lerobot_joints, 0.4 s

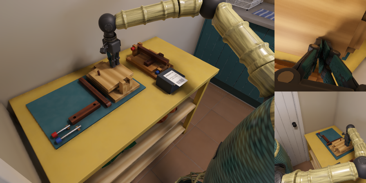R joints 111 35 65 88 105 83 -34, 833 -193 106, -2 -9 -100, 99 -14 -1, 6. Torso joints 531. Base. Camera 278 367 670, 40 -58 -71, -80 -60 4
{"j1.pos": 110.6, "j2.pos": 35.4, "j3.pos": 65.2, "j4.pos": 88.0, "j5.pos": 104.8, "j6.pos": 83.3, "j7.pos": -34.2, "grip.pos": 5, "t1.pos": 531.1, "forward.pos": 0.0, "left.pos": 0.0, "turn_left.pos": 0.0}

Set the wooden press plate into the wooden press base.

{"j1.pos": 108.4, "j2.pos": 38.4, "j3.pos": 66.5, "j4.pos": 89.1, "j5.pos": 105.5, "j6.pos": 78.3, "j7.pos": -35.6, "grip.pos": 0, "t1.pos": 531.3, "forward.pos": 0.1, "left.pos": 0.0, "turn_left.pos": 0.0}
